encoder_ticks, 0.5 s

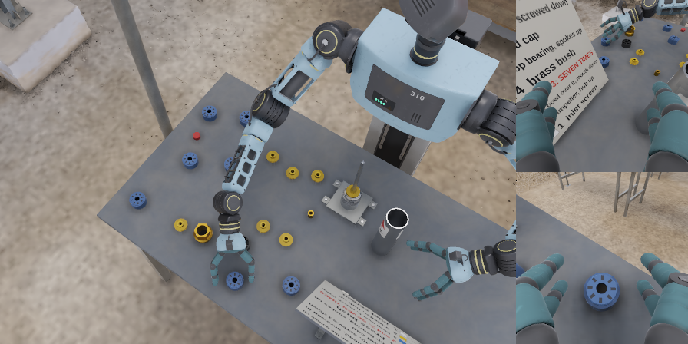R joints 36 23 -36 56 85 -31 33, 680 -156 60, 67 55 -50, 63 -77 0, 88, tips 19 -51 131, 19 53 131, -19 53 131, -19 -52 131. L joints -22 42 24 124 94 -67 40, 425 254 222, 48 -72 -50, -83 -56 0, 112, tips 19 66 131, 19 -66 131, -19 -66 131, -19 66 131. Torso joints 758. Base. Camera 923 154 1477, -35 -28 -89, -58 82 -3
2456,2308,1641,2680,3010,1695,2427,88,19,-51,131,19,53,131,-19,53,131,-19,-52,131,1798,2527,2324,3461,3118,1285,2499,112,19,66,131,19,-66,131,-19,-66,131,-19,66,131,758,0,0,2048

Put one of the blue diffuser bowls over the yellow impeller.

2459,2260,1672,2589,3063,1697,2308,50,19,-34,131,19,31,131,-19,31,131,-19,-30,131,1798,2527,2324,3461,3118,1285,2499,112,19,66,131,19,-66,131,-19,-66,131,-19,66,131,758,0,0,2048
